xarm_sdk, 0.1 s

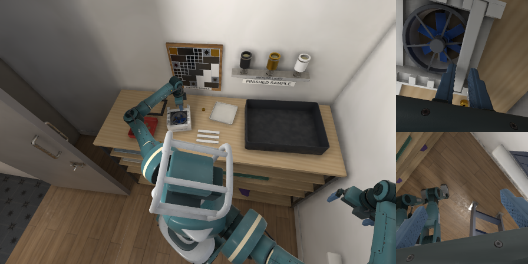R 362 -441 283, 0 0 -100, 0 -100 0, 110. L 427 501 102, 0 1 -100, 69 72 0, 20. Base. Camera -67 -175 1055, 37 41 -84, 66 -75 -7
right.set_servo_cartesian([361.7, -441.2, 283.0, 180.0, 0.0, -0.1])
right.set_gripper_position(850)
left.set_servo_cartesian([427.3, 501.3, 102.0, 179.7, -0.1, 136.2])
left.set_gripper_position(153)
base.move(0.0, 0.0, 0.0)

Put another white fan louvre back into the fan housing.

right.set_servo_cartesian([361.4, -441.2, 283.1, 180.0, 0.0, -0.1])
left.set_servo_cartesian([430.7, 472.1, 113.1, 179.8, -0.2, 134.4])
base.move(-0.1, 0.2, 0.0)
